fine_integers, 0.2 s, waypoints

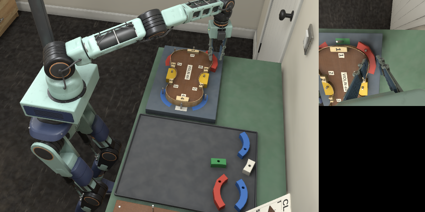R 580 431 85, 0 0 -100, 96 28 0, 32. Base. Camera 578 -859 1150, -14 65 -75, 98 20 0
57976,43096,8489,18892,25100,35,3241,0,0,0

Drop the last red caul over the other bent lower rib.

58062,42194,9989,18783,25144,106,4142,2,3,0
